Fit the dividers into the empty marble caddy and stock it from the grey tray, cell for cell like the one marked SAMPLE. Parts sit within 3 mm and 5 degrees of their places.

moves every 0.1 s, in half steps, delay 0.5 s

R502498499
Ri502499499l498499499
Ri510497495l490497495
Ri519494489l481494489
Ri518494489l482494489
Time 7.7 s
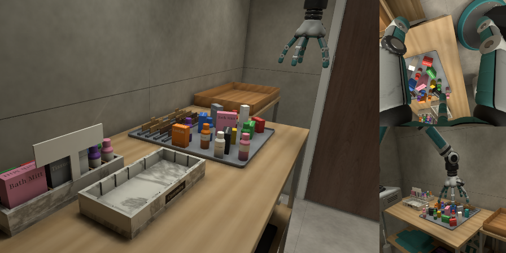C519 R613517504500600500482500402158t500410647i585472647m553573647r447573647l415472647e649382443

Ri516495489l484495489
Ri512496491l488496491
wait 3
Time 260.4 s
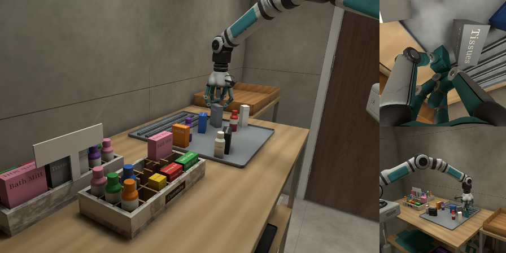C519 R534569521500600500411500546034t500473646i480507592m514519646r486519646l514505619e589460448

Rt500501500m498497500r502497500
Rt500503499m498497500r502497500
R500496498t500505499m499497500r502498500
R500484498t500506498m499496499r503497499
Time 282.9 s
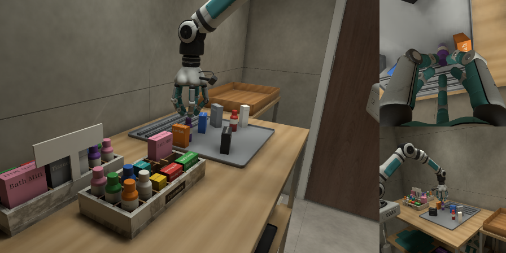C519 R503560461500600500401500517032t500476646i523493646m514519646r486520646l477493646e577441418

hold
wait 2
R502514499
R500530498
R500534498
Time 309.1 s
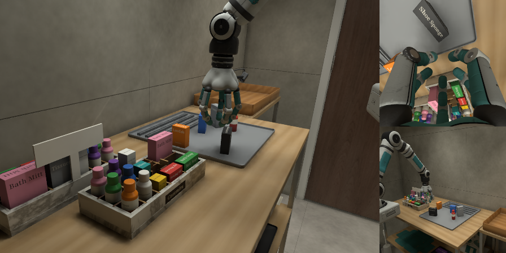C519 R528557433499600500475499403041t500471647i528491647m517523647r483523647l473491647e593422403

hold
hold
Rt500495499i497501501l503501501
Rt500491502
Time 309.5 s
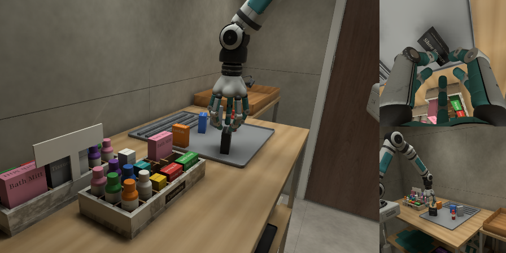C519 R533563438500600500477500403041t500471647i528491647m517523647r483523647l473491647e592423407

Rt500488503i493502497
Rt500488502i493502497l503501500
Rt500488502i493502497l503501501
Rt500488501i493502497l503501500
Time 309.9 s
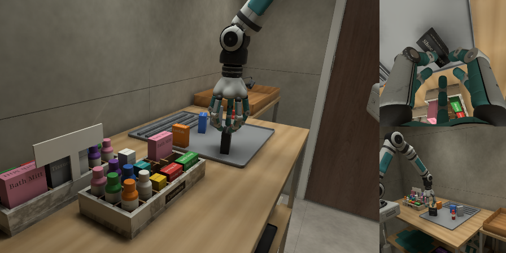C519 R533563438500600500477500403042t500470647i528491647m517523647r483523647l473491647e592423407

Rt500488501i493502497l503501501
Rt500488500i493502496l504502499
Rt500489499i493502496l505502499
Rt500490499i493502496l506502498
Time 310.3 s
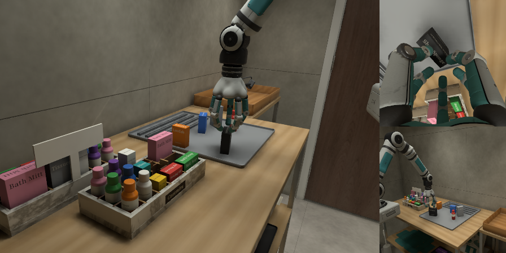C519 R533563438500600500477500403052t500455650i520494645m517523647r483523647l476492648e592423407

Rt500491499i494502496l504501499
Rt500491498i494502496
Rt500492498i494502496l503501500
Rt500493498i494502495l507502496
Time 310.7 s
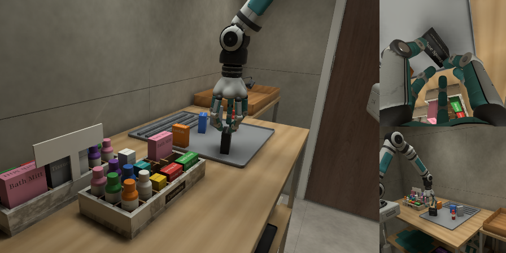C519 R533563438500600500477500403062t500440650i512496641m517523647r483523647l480494648e592423407

Ri494502495l507502496
Ri494502495l507502496
Ri494502495l507502496
Ri494502495
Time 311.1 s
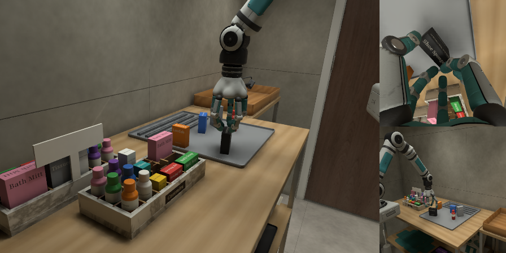C519 R533563438500600500477500403070t500429648i505498636m517523647r483523647l485495647e592423407

Ri494501495l507502496
Ri495501495l507502496
Ri495501495l506503496
Ri495501495l506503496
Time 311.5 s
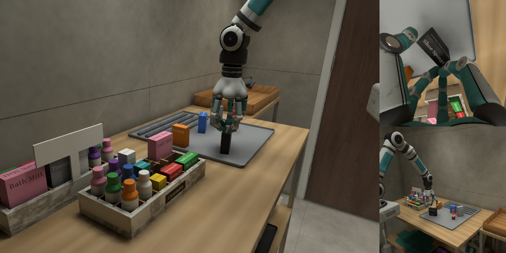C519 R533563438500600500477500403072t500425647i499501631m517523647r483523647l489497644e592423407

Ri495501494l506503495
Ri495500494l506503495
Ri495500494l506503495
Ri496500494l506502495
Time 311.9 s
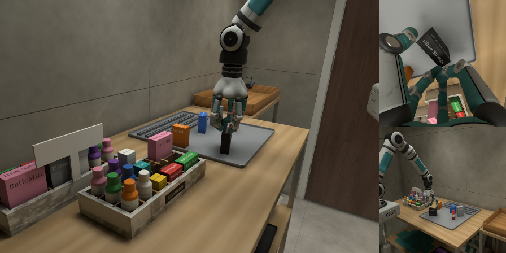C519 R533563438500600500477500403072t500425647i492504624m517523647r483523647l495498641e592423407

Ri496501494l506502495
Ri496501494l506502495
Ri496501494l506503495
Ri496501494l505503495
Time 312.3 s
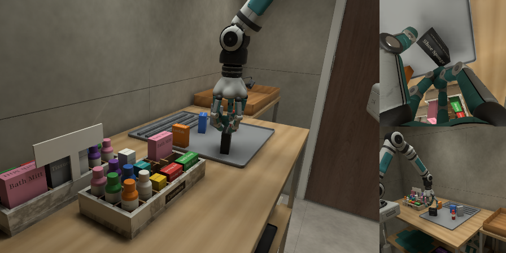C519 R533563438500600500477500403072t500425647i486505617m517523647r483523647l500500637e592423407

R502500500i497500494l505502495
R502514500500498502500i498500495l505502494
R502528500i499500496l505502494
R502532500i500500497l505502494
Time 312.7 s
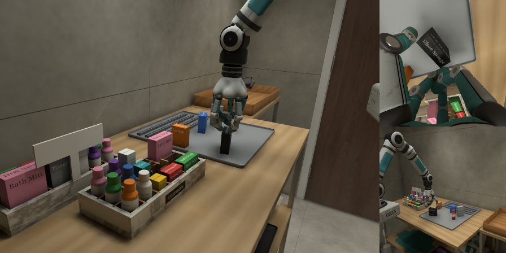C519 R533563438500600500477500403072t500425647i482506610m517523647r483523647l506501633e592423407

R502528500i500500497l505502494
R502518500l505502494
Ri500499498
Ri500499498l504501495
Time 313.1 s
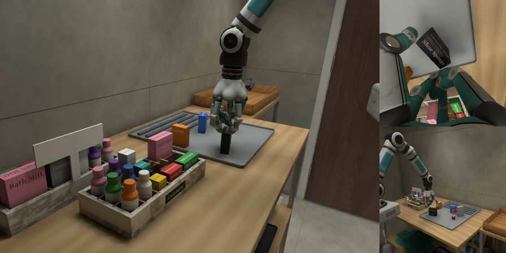C519 R533566438500600500478500403072t500425647i479507603m517523647r483523647l510503628e590425408

Ri500499498l504501495
Rt500508500i500499498m498497501r502497501
Ri500499498l504501495
Ri500499497
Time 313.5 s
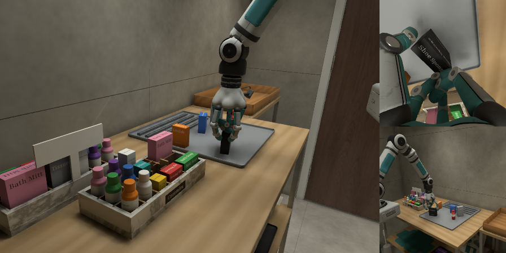C519 R533570438500600500478500403072t500425647i479507599m517523647r483523647l512504625e588427409

Rm498497500r502497500l503501495
Ri500500498m498497500r502497500
Rm498497500r502497500l503501495
Rm498497500r502497500l503501495
Rt500500499m497496499r502497500
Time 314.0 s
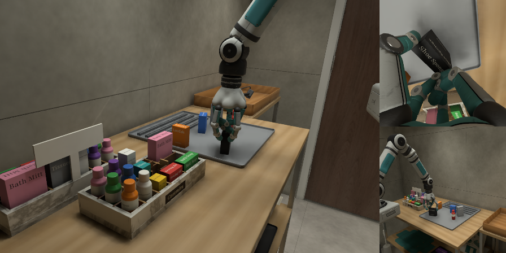C519 R533570438500600500478500403064t500432647i480507595m515521648r485521648l513504623e588427409

Rr502497500l503501495
Rt500500499m497496499r502497500
Rt500501500m497496499r503496499l503501495
Rt500503501m497495499r504495498
Rt500504502m497494498r505494497l503501495
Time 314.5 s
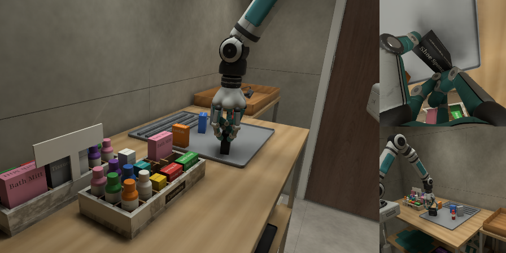C519 R533570438500600500478500403059t500432647i480507593m513518648r487518648l514504621e588427409

R502496500t500506502m497493497r505494497
R502486500
R504472501
R504456501t500505499m499500499r498500499l503501495
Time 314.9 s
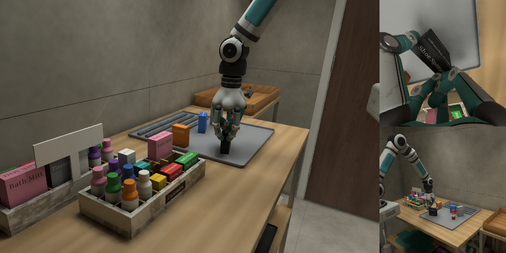C519 R533570438500600500478500403056t500430646i480507592m511516648r489516648l514504619e588427409

R502448500t500505498m499501499r496501500
R502462500t500504498m499502499r496501500
Rt500506499m499499499r498499499l503501495
Rt500507500m500496498r500496498
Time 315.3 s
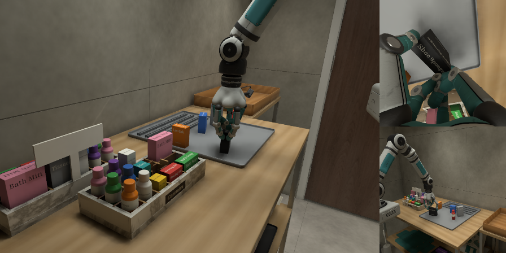C519 R533568438500600500478500403053t500430647i480507592m511514648r491514648l514504619e590425408

Rt500507501m500492497r503493497
R500498498500502500500
R494494492500516500500
R485490486500534500500t500502502m499497500r502498500
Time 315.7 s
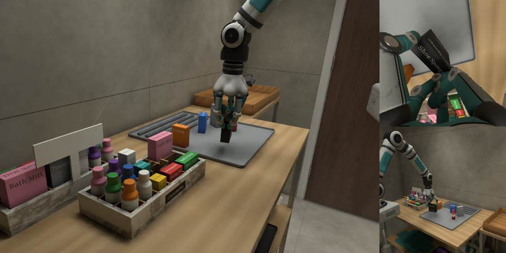C519 R533560438499600500478500403056t500431645i479507592m509517647r488516648l514504618e594422406

R478486480500554500500t500504502m499496500r503497500
R473484475500572500500t500505502
R470482472500582500500t500507501m498495498r503496498
R470482472500586500500t500508500
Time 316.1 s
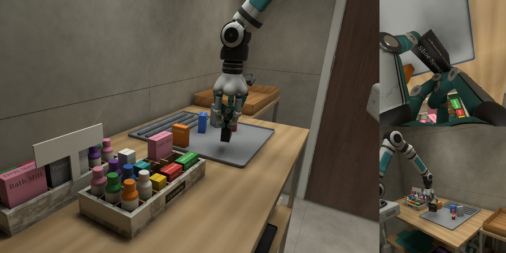C519 R533560438500600500476500403054t500431646i479507592m510515647r489514647l514504618e594422406

R472482472500590500500t500509499r500497498
R472484474500590502500
R473484477498590501500
R475484477498590500500
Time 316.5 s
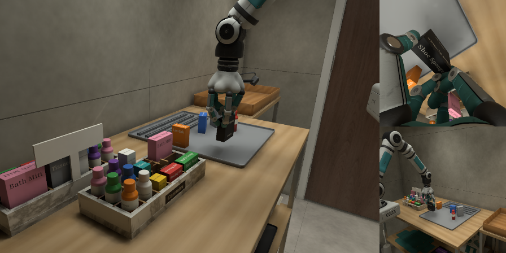C519 R527557433500600500436500424054t500430648i479507592m511514648r491514648l514504618e592422403

R475484477500588500500
R475486477500588500500
R475486475500590500500
R475484475500590500500
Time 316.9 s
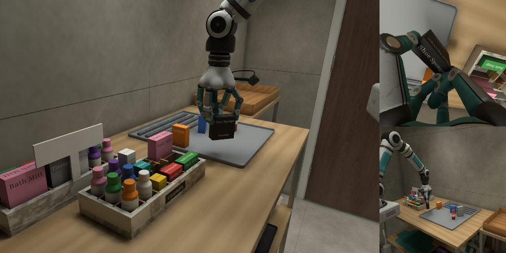C519 R520554427500600501402500480054t500432647i479507592m510515648r490515648l514504618e591422400

R475482477500590502500
R473482477500590502500
R473484475500588500500
R472484474500588500500
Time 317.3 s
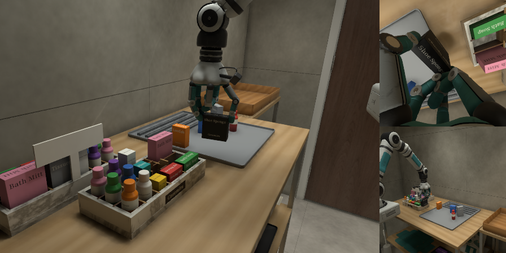C519 R514551422501600500411500546054t500432647i479507592m510515648r490515648l514504618e589423398

R473484475500586502500
R473482475500582502500
R477484478500570500500
R478486480500558500500
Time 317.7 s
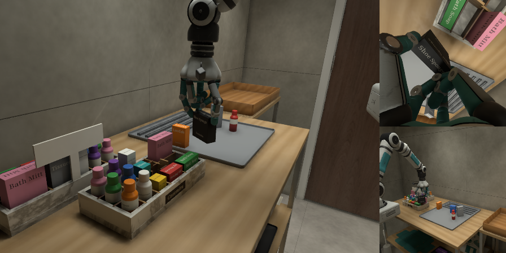C519 R508548416500600500460500592054t500432647i479507592m510515648r490515648l514504618e587424395

R481488485500544502500
R488490489500532500500
R495494495500518500500
hold
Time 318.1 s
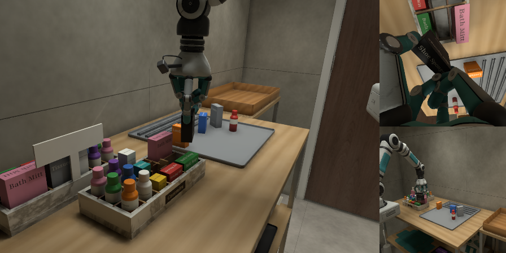C519 R502544410500600500522500598054t500432647i479507592m510515648r490515648l514504618e584425393

hold
R504518501
R504540501501498502500
R502564500503496503500
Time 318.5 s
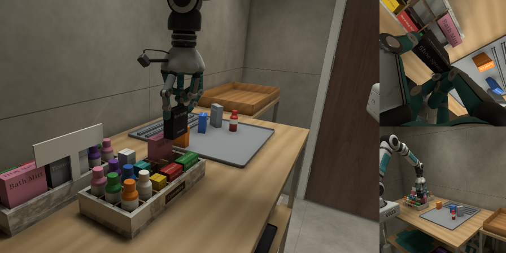C519 R498542407501600500550499586054t500432647i479507592m510515648r490515648l514504618e583426392

R502578500503496503500
R502578500
R502566500
R504548501
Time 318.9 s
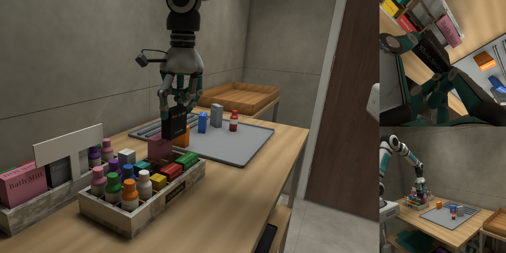C519 R498546407500600500551499586054t500432647i479507591m510515648r490515648l514504618e581427392

R504532501
R502514500
hold
R502500500t500501500m501498499
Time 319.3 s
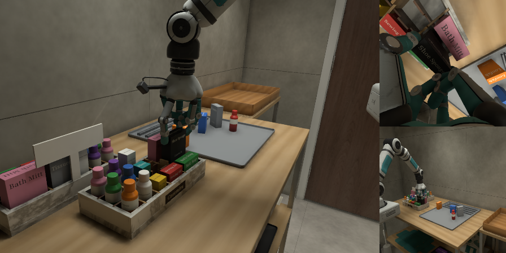C519 R497562407499600502549498587054t500432647i479507591m510515648r490515648l514504618e574434393

Rm502498499r501495498
Rt500494500m503502500r497502500
Rt500493500
Rt500492499m502503500
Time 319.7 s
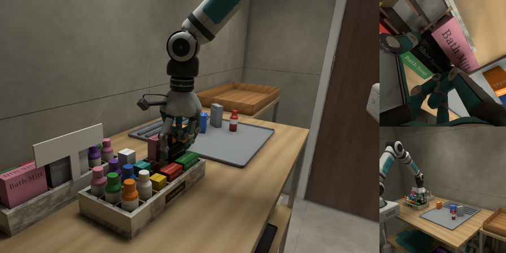C519 R498568407499600502549499587054t500432646i479507591m510515648r490515648l514504618e572436393

Rm502503500r498503500
Rt500499500m502503500r498503500
Rt500502501m502503500r498503500
R503498503m502503500r498503500
Rm502503500r498503500
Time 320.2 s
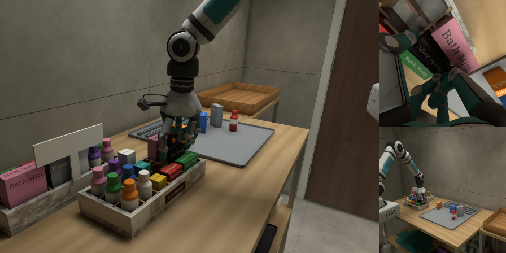C519 R497568407499600502549499587061t500425646i479507591m512517648r488516647l514504618e572436393

Rm502503500r498503500
Rr498503499
Rm501502499r499502499
Rm500501499
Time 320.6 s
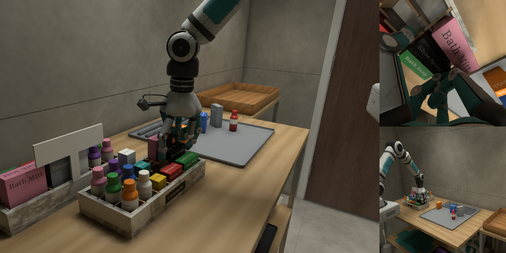C519 R497568407499600502549499587068t500423646i479507591m515520648r486519647l514504618e572436393

Rm500500499
R502496500
R502484500
R502468500
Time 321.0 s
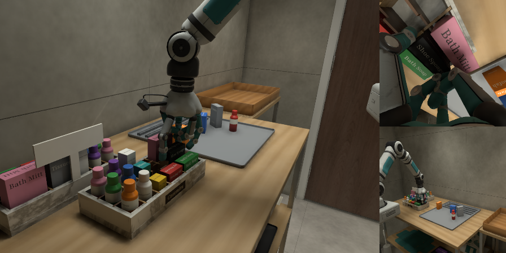C519 R498568407499600502549499587072t500424647i479507591m517523647r483523646l514504618e572436393

R504458501
R505456505500498500500
R509470531500484500500
R515490562500466500500
R522498592500446498500
